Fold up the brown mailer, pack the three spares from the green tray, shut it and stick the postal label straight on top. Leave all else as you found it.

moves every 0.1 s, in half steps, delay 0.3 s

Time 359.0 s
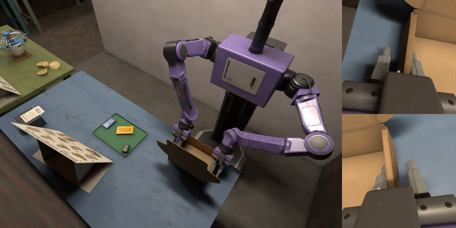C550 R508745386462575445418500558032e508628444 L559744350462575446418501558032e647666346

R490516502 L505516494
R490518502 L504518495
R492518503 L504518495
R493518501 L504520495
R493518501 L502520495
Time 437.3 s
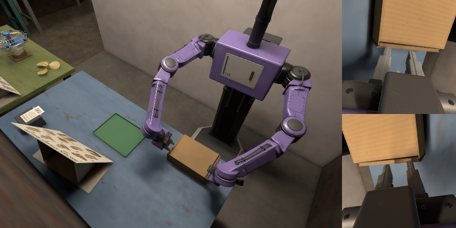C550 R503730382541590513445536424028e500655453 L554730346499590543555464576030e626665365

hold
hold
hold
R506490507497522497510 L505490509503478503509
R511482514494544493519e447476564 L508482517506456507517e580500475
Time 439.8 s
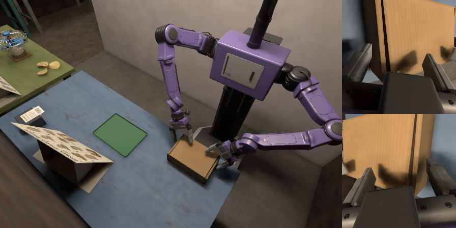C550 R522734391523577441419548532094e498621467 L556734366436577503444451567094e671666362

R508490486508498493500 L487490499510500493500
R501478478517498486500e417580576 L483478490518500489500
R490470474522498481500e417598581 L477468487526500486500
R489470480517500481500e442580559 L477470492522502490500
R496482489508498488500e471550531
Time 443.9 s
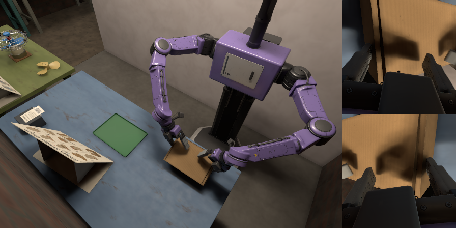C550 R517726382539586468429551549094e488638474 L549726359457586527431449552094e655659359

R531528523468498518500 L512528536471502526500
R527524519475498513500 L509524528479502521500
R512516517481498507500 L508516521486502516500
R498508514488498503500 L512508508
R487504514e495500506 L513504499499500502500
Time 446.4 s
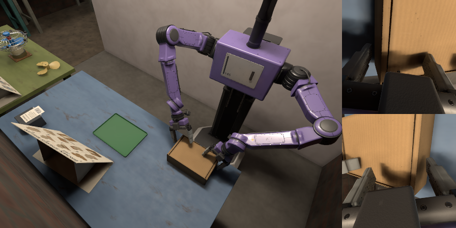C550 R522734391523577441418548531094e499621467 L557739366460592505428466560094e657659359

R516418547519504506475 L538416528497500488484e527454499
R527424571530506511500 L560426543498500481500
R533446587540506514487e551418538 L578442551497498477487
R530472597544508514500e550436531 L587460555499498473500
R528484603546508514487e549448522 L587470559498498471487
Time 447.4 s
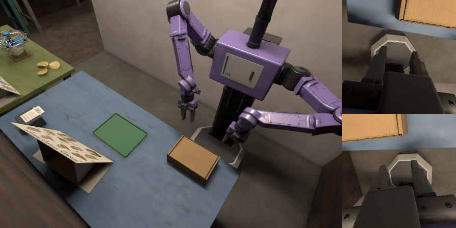C550 R530716421507597479417517553030e513595482 L582717383486599501420489559030e669643361

Re514492498 L530492520500498489500
R502500510506500501500
hold
hold
hold
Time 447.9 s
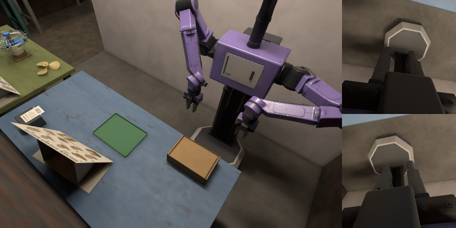C550 R534714435500600499419500559030e519591482 L595714391499600500419500558030e671639362

B500500495
B500500487
B500500476
R497502501 L497500501 B500500466
L497500501 B500500456
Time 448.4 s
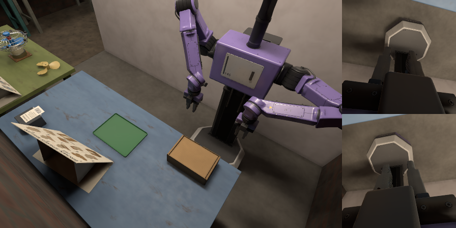C550 R533714436500600500420500559030e519591484 L593714391499600500420500559030e669639361

B500500448
R499500502 B500500440
R499498502500502500500 L499500502500502500500 B500500433
B500500427
R499500502 B500500423
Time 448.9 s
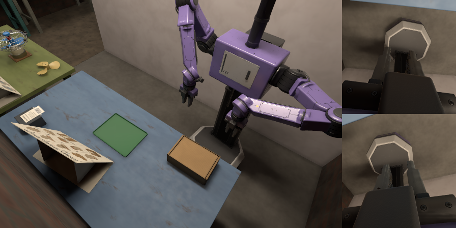C550 R526714449500600500430500572030e521591499 L579714395500600500430500572030e649639354

B500500419
B500500417
B500500415
B500500415
B500500416
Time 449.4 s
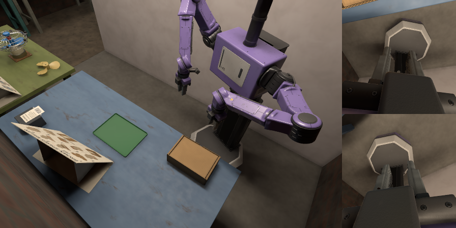C550 R521714475500600500454500589030e530591524 L556714409500600500454500589030e612639349

B500500420
B500500423
L500500500 B500500428
B500500434
B500500441
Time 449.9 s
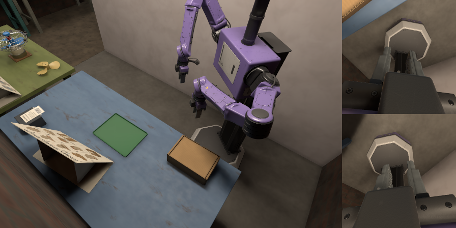C550 R523714503500600500482500598030e546591547 L537714429500600500482500598030e573639355

B500500449
B500500458
L501500498 B500500467
B500500477
B500500487
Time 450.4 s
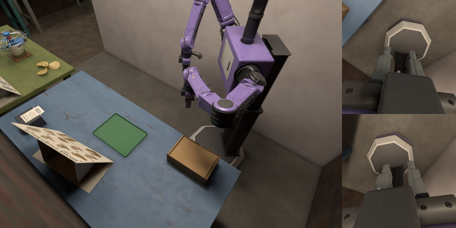C550 R529714521500600500502500600030e560591559 L528714446500600500502500600030e548639366

R499498497500498500500 L501500498 B502500496
B507500500
R499500497 L499500497 B516500501
B525500501
B534500501
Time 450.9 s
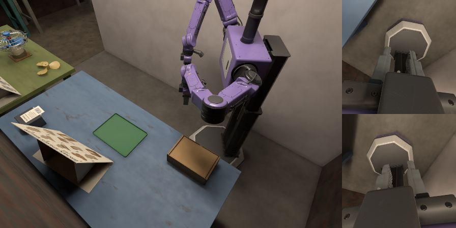C550 R530714524499600500506500600030e563591562 L526714449499600500507500600030e542639369

B543500500
B550500500
B556500500
B562500500
B567500500
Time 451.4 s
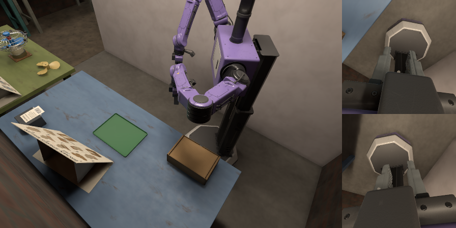C550 R512714525499600500506500600030e544591562 L507714450499600500507500600030e523639370

B570500500
B572500500
B574500500
B573500501
B572500501
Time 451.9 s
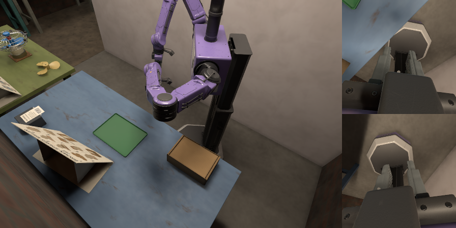C550 R477714527500600500506500600030e509591565 L472714452500600500507500600030e489639372

B569500500
B566500500
B560500500
B554500500
B548500500
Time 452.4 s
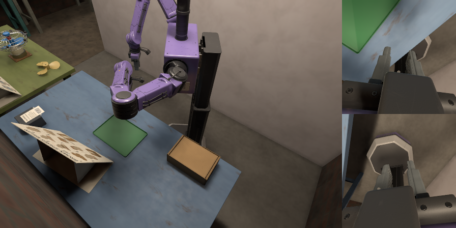C550 R440714529500600500506500600030e473591567 L435714454500600500507500600030e452639374

B541500500
B532500500
B523500500
B513500500
B505500502
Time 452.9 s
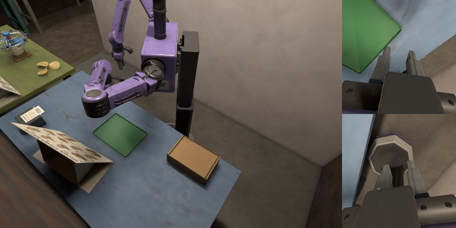C550 R416715531500600500506500600030e449591568 L411714456500600500507500600030e429639376

B500500508
B500500518
B500500531
R496500498 L499500497500498500500 B500500542
R497500497 B500500552
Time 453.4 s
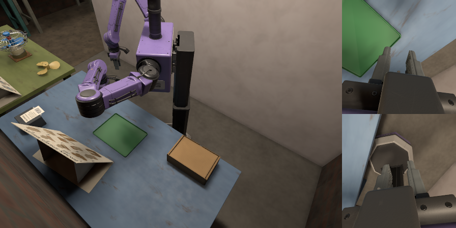C550 R412714529499600500503500600030e444591567 L410714454500600500504500600030e428639374

B500500561
B500500569
B500500575
B500500579
R498500499 B500500581
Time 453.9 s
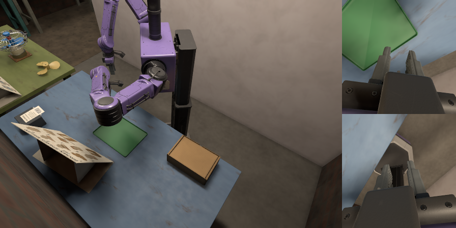C550 R406714512500600500484500599030e429591556 L418714438500600500484500599030e451639363

L501500498 B500500582
B500500581
B500500578
B500500573
L499500502 B500500566
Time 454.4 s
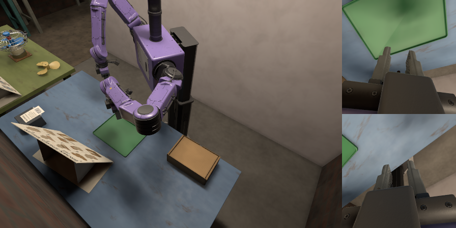C550 R402714485500600500456500590030e413591534 L436714417500600500456500590030e489639356

B500500558
B500500549
B500500539
B500500528
R499500502 B500500515
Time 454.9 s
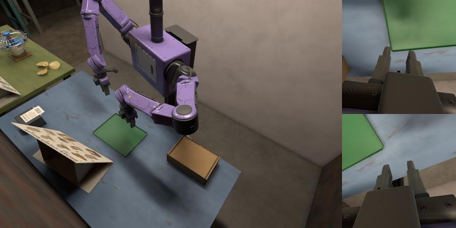C550 R406714464500600500437500578030e405591514 L453714406499600500437500578030e520639358

R498500504 L497500503
hold
hold
hold
hold
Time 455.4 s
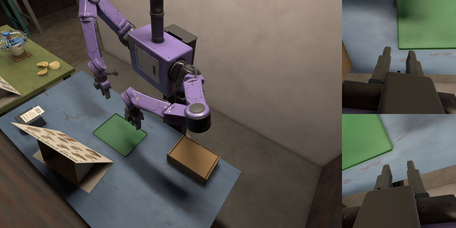C550 R407714459500600500433500574030e403591509 L458714404500600500433500574030e526639360

hold
R501500494496502498500
R501498474490504493500
R501496444478508486500
R497488411462516476500
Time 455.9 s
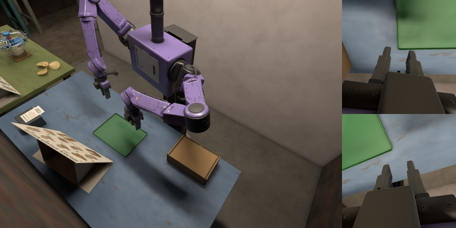C550 R407714459500600499433501574030e403591509 L457714404500600500433500574030e526639359

R483480382450524469500
R458468365439534466500
R421458361431544464500
R372454371425556466500
R319458400427568471500
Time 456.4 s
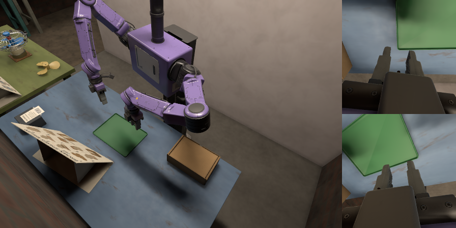C550 R405711439515594469447534578030e391600515 L457714404499600500433500574030e526639359

R273474448430578479500
R240496501438586487500
R229520559450590495500
R237542609461590498500
R266554644472584503500
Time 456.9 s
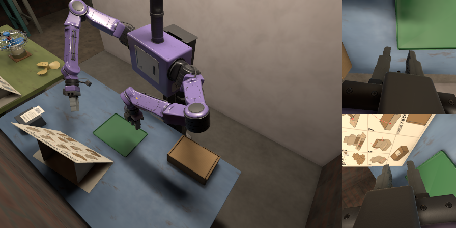C550 R364704420500561420496580560030e375625534 L457714404499600500433500574030e526639359

R306560656482572505500
R353554644491558505500e516550558
R403542612496542505500e514536542
R447524568498526504500
R478510529
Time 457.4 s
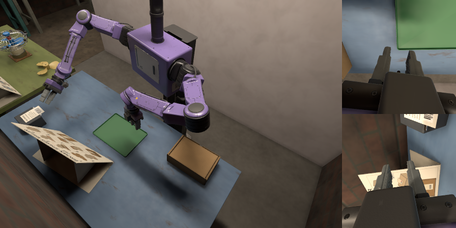C550 R315715450451543424524590536030e375644552 L457714404500600500433500574030e526639359

hold
hold
hold
hold
R498518499492502507500
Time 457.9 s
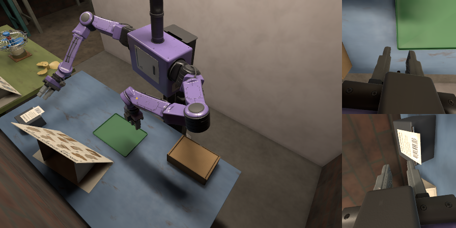C550 R308718458443542430527591533030e376647555 L457714404500600500433500574030e526639360

R496538498482502516497e490544489
R496554498475502522500
R497552497470500524500
R500552496470500524500
R497550492470500524500
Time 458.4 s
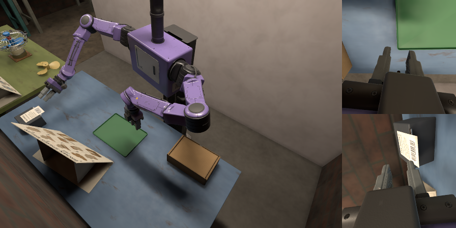C550 R307723458439532428520595525027e375652553 L457714404499600500433500574030e526639360

R488546479473500521500
R474540464477500518497
R470526460486500511500
R474512466
R483500479499502502500
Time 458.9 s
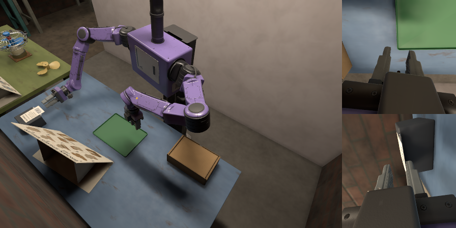C550 R305734455436504423503600503024e371665537 L457714404499600500433500574030e526639360

hold
hold
R499500502500500500496
R498500499
R498500499500500500480
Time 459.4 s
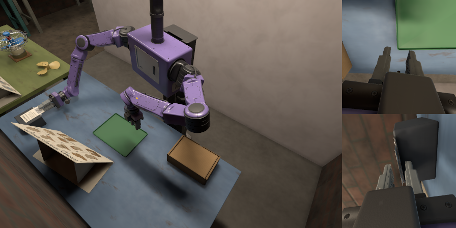C550 R301735450436500423500600500024e370668530 L457714404500600500433500574030e526639360

hold
hold
hold
R503494503
R506488507
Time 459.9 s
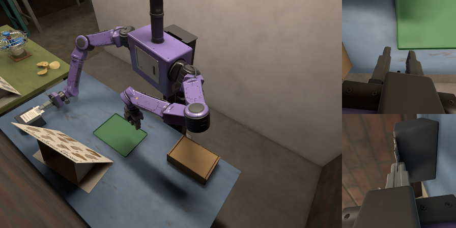C550 R301735450436500423500600500000e370669530 L457714404500600500433500574030e526639360

R508484510
R512478517
R523454528
R533432544e513458592
R547420556
